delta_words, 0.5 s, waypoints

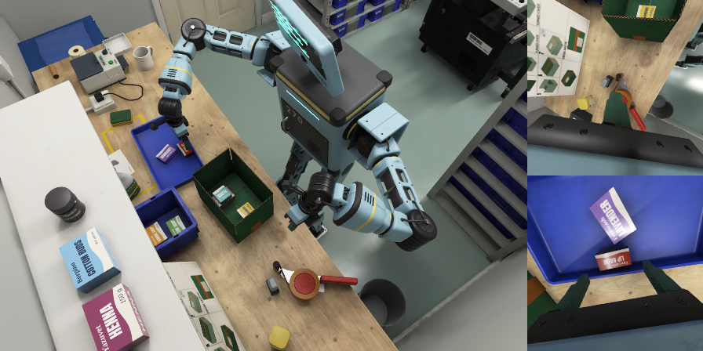R -378 1309 910, 0 100 0, -56 0 83, 95. L 66 1089 423, -32 93 -15, 73 34 59, 0. Base. Camera 1398, -2 87 49, 100 2 0

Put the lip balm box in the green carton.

R right 1 down 64 near 4 ccw 1 L down 1 tipaway 0 B500500500
